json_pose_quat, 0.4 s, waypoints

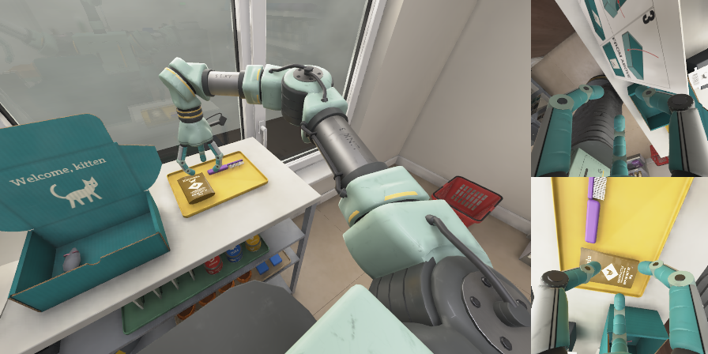R 599 -183 917, -1 0 -100, -93 36 0, 60, tips 0 -38 147, 33 19 147, -33 19 147. L 490 349 1112, 0 0 -100, 100 -6 0, 52, tips 0 34 147, 30 -17 147, -30 -17 147. Base. Camera 95 -49 1289, 61 -45 -65, -59 -81 0
{"right": {"position": [0.599, -0.183, 0.917], "rotation": [0.003, 0.564, -0.826, -0.001], "gripper": 0.060, "thumb": [0.000, -0.038, 0.147], "index": [0.033, 0.019, 0.147], "middle": [-0.033, 0.019, 0.147]}, "left": {"position": [0.490, 0.349, 1.112], "rotation": [0.000, -0.728, -0.686, 0.000], "gripper": 0.052, "thumb": [0.000, 0.034, 0.147], "index": [0.030, -0.017, 0.147], "middle": [-0.030, -0.017, 0.147]}, "base": [0.000, 0.000, 0.000]}

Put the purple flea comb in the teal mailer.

{"right": {"position": [0.655, -0.257, 0.898], "rotation": [0.003, 0.683, -0.730, 0.001], "thumb": [0.000, -0.039, 0.147], "middle": [-0.032, 0.019, 0.147]}, "left": {"gripper": 0.053}}
